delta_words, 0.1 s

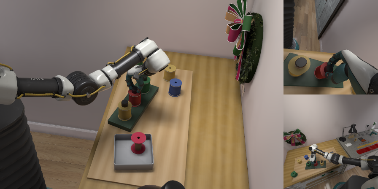R 4 947 1075, 0 100 0, -73 0 69, 21, tips 15 28 124, 23 65 125, 7 64 125, -10 40 62, -21 39 55. Base. Camera 1945, 2 67 74, 100 -3 0

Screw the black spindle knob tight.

R left 1 cw 9 close 15t503529489i499487495m498487494r500500497l500500499 B500500500
